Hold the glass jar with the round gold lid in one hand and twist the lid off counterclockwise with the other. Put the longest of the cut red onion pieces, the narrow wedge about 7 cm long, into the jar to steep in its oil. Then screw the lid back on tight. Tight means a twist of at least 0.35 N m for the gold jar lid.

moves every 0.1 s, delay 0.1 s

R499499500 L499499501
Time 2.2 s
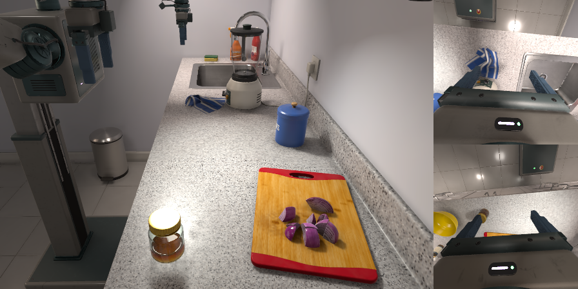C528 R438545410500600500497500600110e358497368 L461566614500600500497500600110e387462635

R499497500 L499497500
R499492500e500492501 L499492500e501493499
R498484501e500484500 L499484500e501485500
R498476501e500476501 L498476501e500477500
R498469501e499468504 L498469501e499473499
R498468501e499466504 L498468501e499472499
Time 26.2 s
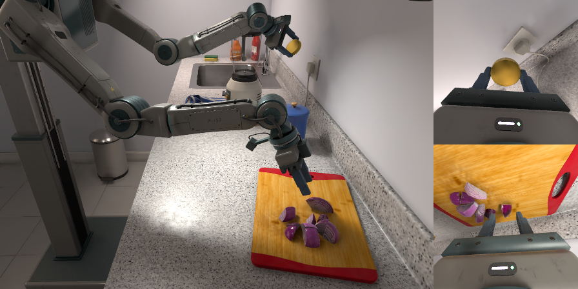C528 R558614403547587484533500595046e443577428 L577561560574557535466577446063e452562553

R503500500500500500497
R508502498
R515507496500501500500
R519513495500502499500
R515519497
R508523498
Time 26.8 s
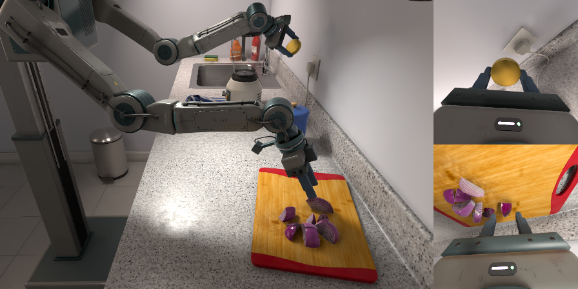C528 R562617402547587483533500594043e447572429 L577561560575557535466577446063e452562553

R502521500
R499517501500500500500
R498509501
hold
hold
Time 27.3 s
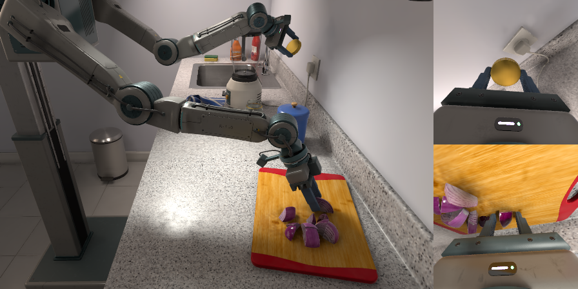C528 R565626401547587483534500594043e451568431 L577561560574557535466577446063e452562553

hold
R498498501500500500497
hold
hold
hold
R498497502500500500497
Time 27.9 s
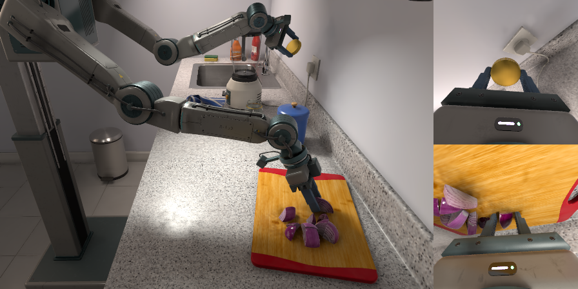C528 R565626401547587483534500594040e451568431 L577561560574557535466577446063e452562553

hold
R498497502500500500497
R498498501
R498498501500500500497
hold
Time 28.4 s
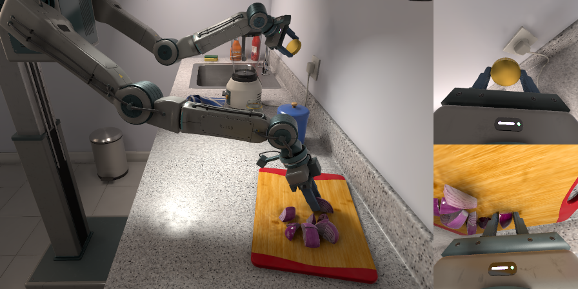C528 R565626402547587483534500594031e451568431 L577561560574557535466577446063e452562553

R498498501500500500497
hold
hold
R498498501500500500497
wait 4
R497498501
hold
hold
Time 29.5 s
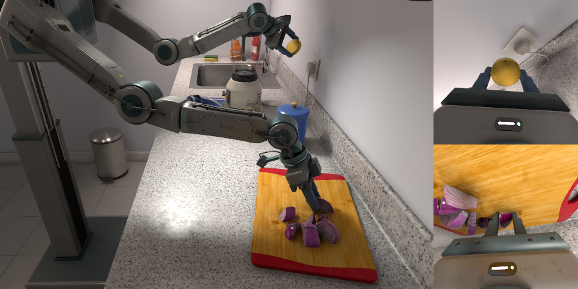C528 R565626401547587483534500594029e451567431 L577561560574557535466577446063e452562553

hold
R498491501
R499483501499500499500
R503468504496498497500
R507460509491495495500
R514462517482490491500
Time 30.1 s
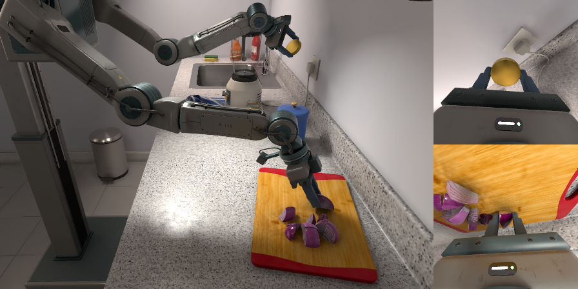C528 R565622402547586483534500594029e450569430 L577561560574557535466577446063e452562553

R519471525475485487500
R521479530470482484500
R521481531468481484500
R518481531467481484500
R515479532466481485500
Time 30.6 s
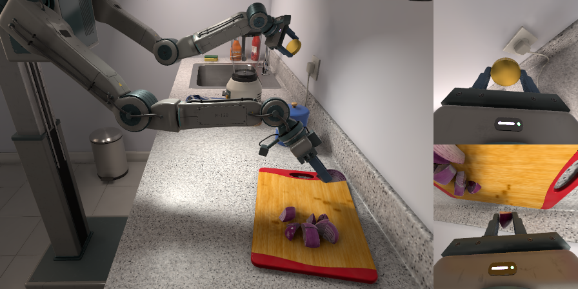C528 R572611409564570469519524595029e446577439 L577561560574557535466577446063e452562553

R511478533466480486500
R509477535466480487500
R507476537466480487500
R505476540466480487500
R503475542466479487500
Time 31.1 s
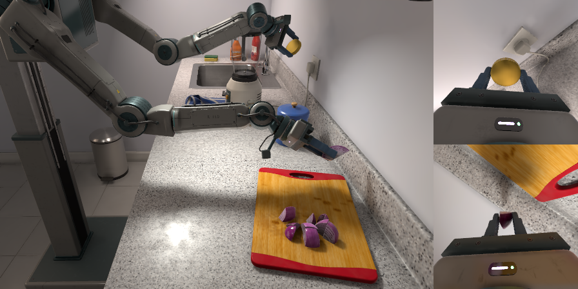C528 R578602424587534465502569573029e439586448 L577561560574557535466577446063e452562553

R500476545466479488500
R497474548466479488500
R494474551467479488500
R490473553467479487500
R487473556467478487500
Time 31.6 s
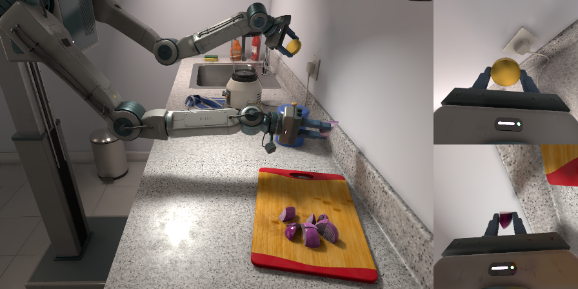C528 R579593443599504484501595531029e434591453 L577561560574557535466577446063e452562553

R483473557467478486500
R480473559467478486500
R476474560467478486500
R473475561468479486500 L498498501
R470478561468479486500
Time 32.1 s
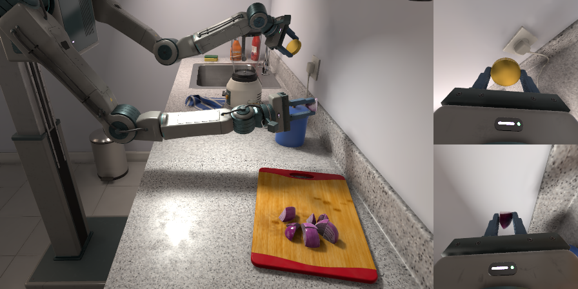C528 R573583467597485519518597486029e428595456 L577561560574557535466577446063e452562553

R468480560468479486500
R466484559467479486500
R464487557467479486500
R464490555466479486500
R464494553466480486500
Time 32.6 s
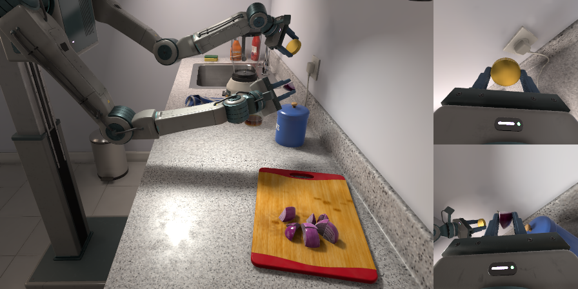C528 R560576492582484554545576453029e424598460 L577561560574557535466577446063e452562553

R465499550466480486500
R467504548466480487500
R470509546466480489500
R474514544465480490500
R478522542465479492500
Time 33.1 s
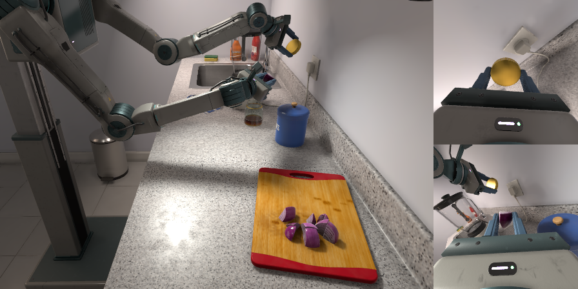C528 R546577513561504579572537442029e424598466 L577561560574557535466577446063e452562553

R482528540465479494500
R486532537468480497500
R490531534473481499500
R492525526480485500500
R494517517486489501500
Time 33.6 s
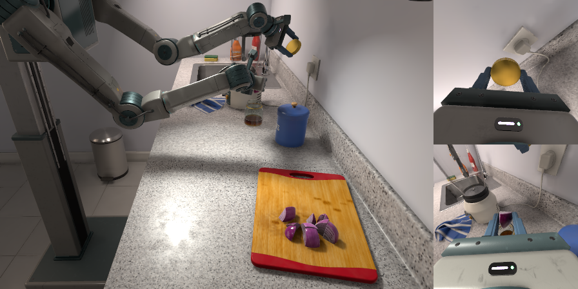C528 R539589530539539583590505456029e430592477 L577561560574557535466577446063e452562553

R496509509
hold
R498500501499499500500
hold
hold
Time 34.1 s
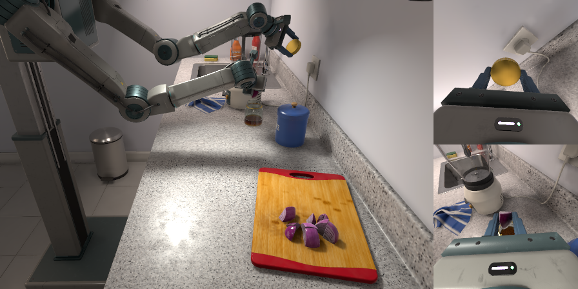C528 R537594534530550581594500465029e433588480 L577561560574557535466577446063e452562553

hold
hold
R499498499
R500499499
hold
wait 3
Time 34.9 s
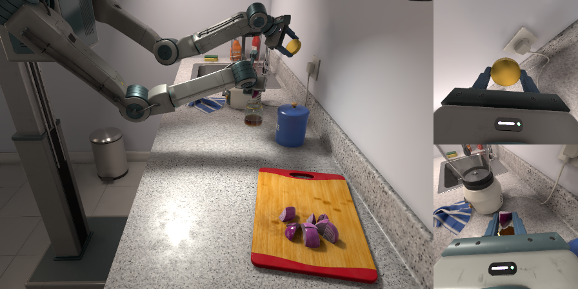C528 R538594534530550581594500465029e433588480 L577561560574557535466577446063e452562553

R499502500
R498506500
R498511500
R498515500
R499518500
R499518500
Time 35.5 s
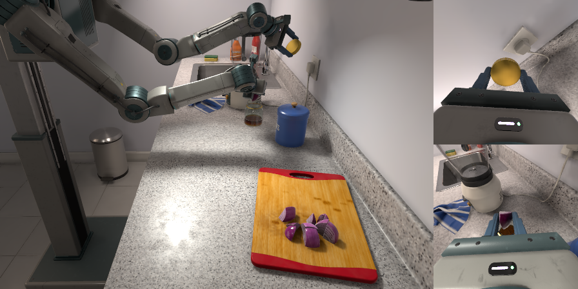C528 R538599534530550581594500465029e433589480 L577561560574557535466577446063e452562553

R499516500
R498512500
R498507500
R498503500500501500540
R499500501500500500540
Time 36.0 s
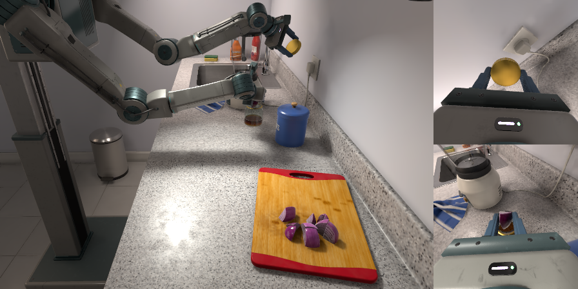C528 R538605534530550581594500465029e432590479 L577561560574557535466577446063e452562553

R499498501500500500540
R499498501500500500540
R499498500500500500540
R499499500500500500540
R499498500500500499540
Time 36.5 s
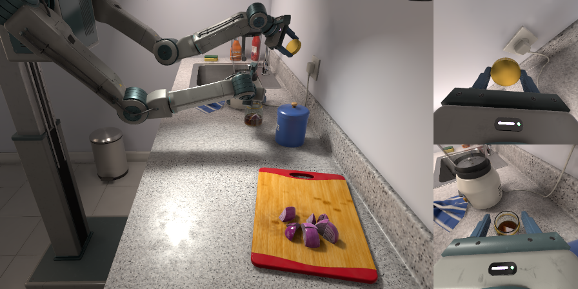C528 R538605534530550581594501465069e431590479 L577561560574557535466577446063e452562553

R498499500500500499540
hold
R498499500500500500500
hold
R500502501502500499500
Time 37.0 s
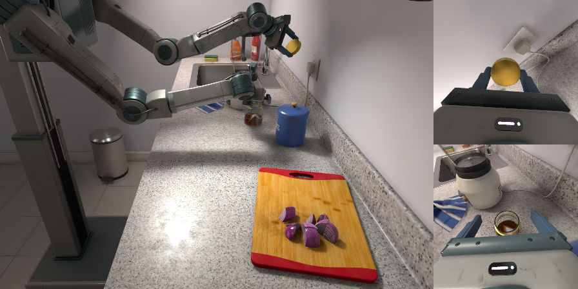C528 R538605534531550581594500465110e431590479 L577561560574557535466577446063e452562553

R500506503506500498500
R501512505510500496500
R501517506514500495500
R501519506516500494500
R501520506516500494500
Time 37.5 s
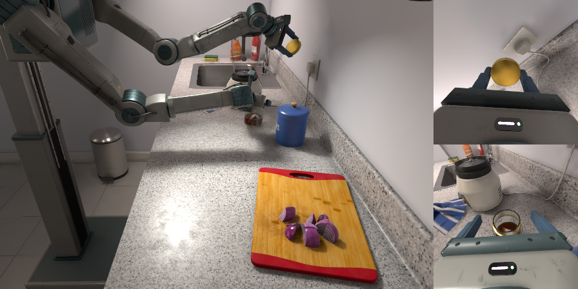C528 R538609536532538587594500465110e430591478 L577561560574557535466577446063e452562553

R501519505516500494500
R501517504514501494500
R500513503512501495500
R500509502508501496500
hold
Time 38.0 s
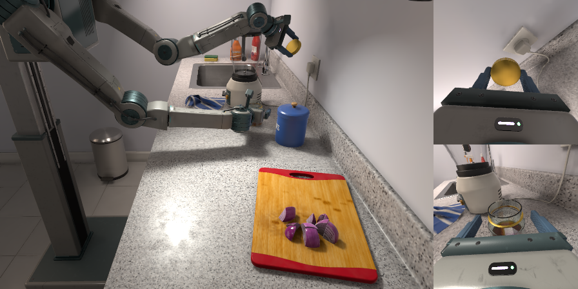C528 R539617538535517592594500465110e431591475 L577561560574557535466577446063e452562553

R499501501502500499500
hold
hold
hold
hold
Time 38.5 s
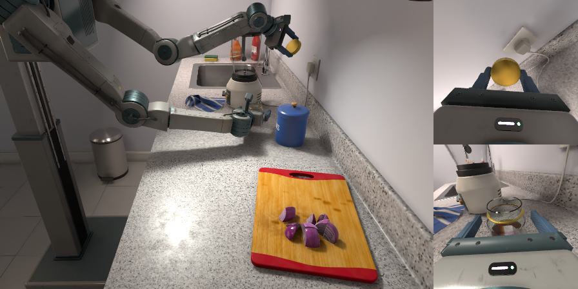C528 R539618538535514593594500465110e432591475 L577561560574557535466577446063e452562553

hold
hold
R498497501
hold
hold
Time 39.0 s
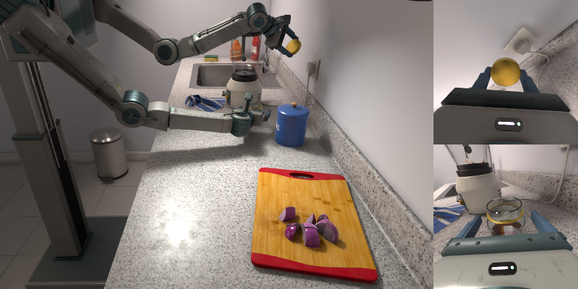C528 R539618538535514593594500465110e432591475 L577561560574557535466577446063e452562553

R498498500
hold
hold
R498499500500500500460 L497503500498500503500
R498499500500500500460 L493510499495500507500
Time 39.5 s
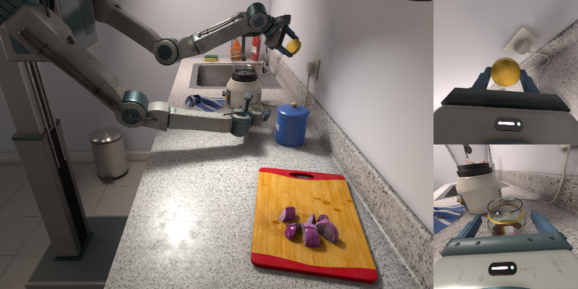C528 R539618539535514593594500465110e432591475 L577561560574557535466577446063e452562553

R499499500500500500460 L484522494491500515500
R499498500 L473534488487500523500
R499498500500500500460 L460544479484500531500
R498498500500500500460 L449550471481501537500
R498498500500500500490 L440551465481502540500
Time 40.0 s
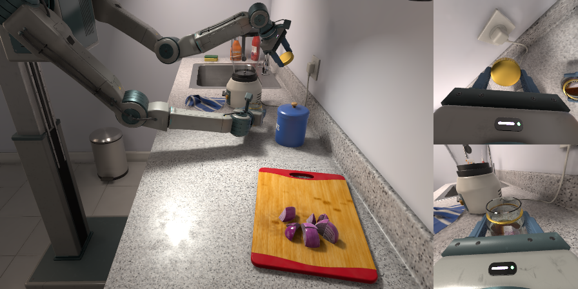C528 R539618538535514593594500465073e432591475 L567574556555580524448555435063e453561554

R498498500500500500490 L436548461481504540500
R499498500500500500490 L437545457485505536500
L442543456489505530500
L453541462494504521500
L466537471498502513500
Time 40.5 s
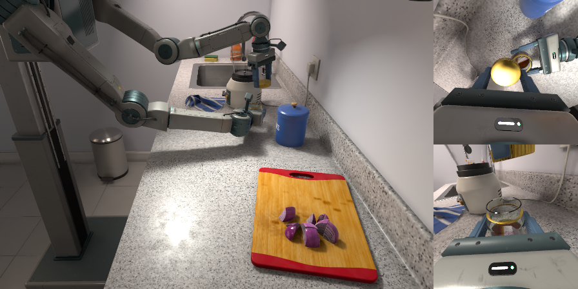C528 R539618539535514593594500465073e432591475 L543594539508600501428507431063e452562553

L480530483
L491522492
L496514499
hold
R498498501
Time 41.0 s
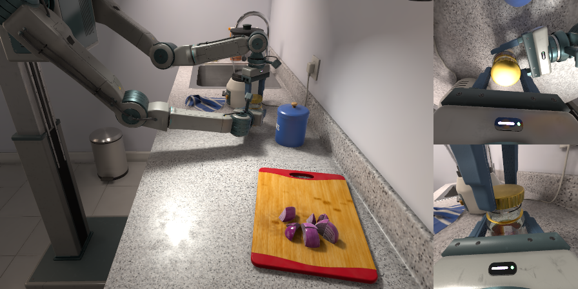C528 R539618538535514593594500465073e432591475 L537605533500600500427500432063e449566549

L499498500
hold
hold
hold
hold
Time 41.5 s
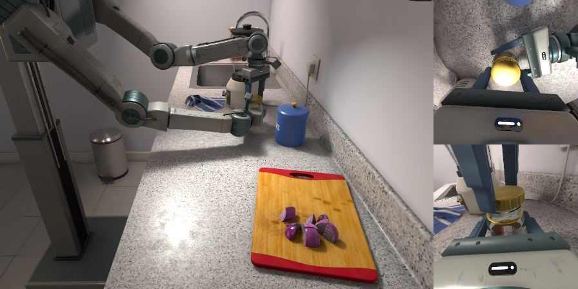C528 R539618539535514593594500465073e432591475 L537606533500600500427500432063e449566549

L499499501
L500500501
L500502501
L499504501
L499505501
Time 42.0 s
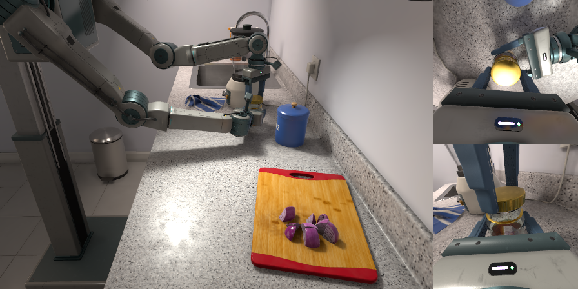C528 R539618539535514593594500465073e432591475 L537606533500600500427500432063e449566549

L498506501
L498505501
L498498501
hold
hold
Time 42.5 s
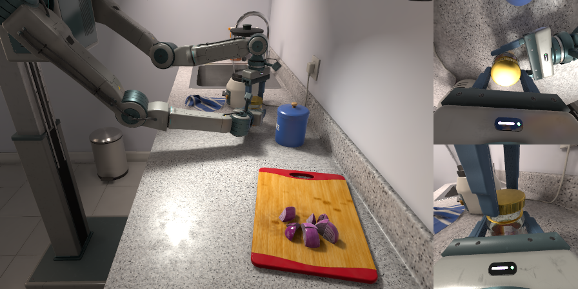C528 R539618539535514593594500465073e432591475 L537607533500600500427500432063e449566550

hold
hold
hold
hold
L499500500
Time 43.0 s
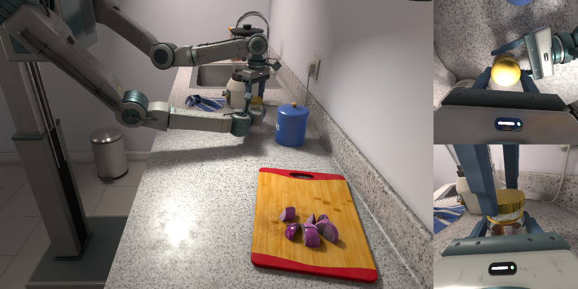C528 R539618539535514593594500465073e432591475 L537607533500600500427500432063e449566550

hold
L499501500
hold
hold
hold
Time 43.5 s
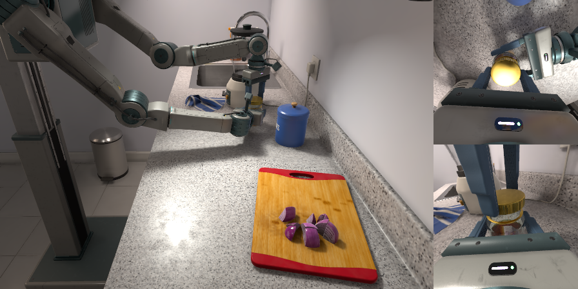C528 R539618539535514593594500465073e432591475 L537607533500600501427500432063e449565550

L498500501
L499500501
L500500500
hold
L499500499
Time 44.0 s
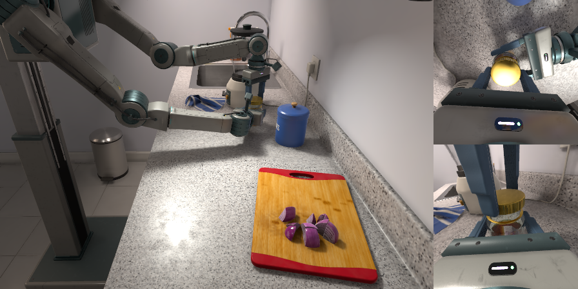C528 R539618539535514593594500465073e432591475 L537607533500600500427500432063e449565550

L498500499
L498500500
hold
L497500501
hold
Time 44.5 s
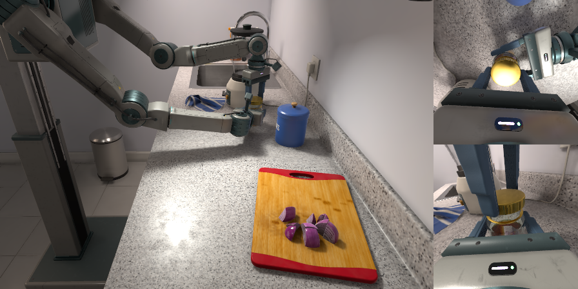C528 R539618539535514593594500465073e432591475 L537607533500600500427500432063e449566549

L498500502
L499500502
L499499501
L499500500
hold
